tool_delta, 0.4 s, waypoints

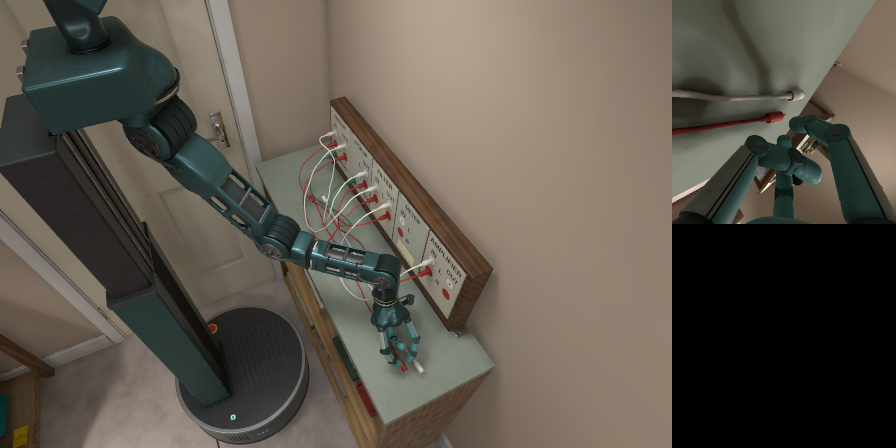R 143 979 377, 26 64 -72, 22 -77 -60, 25, tips 0 30 107, 14 8 153, -14 8 152. Base. Camera 1864, -2 77 64, 100 2 0

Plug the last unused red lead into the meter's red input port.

R501481517501495504499t500500499i500499500m500500500
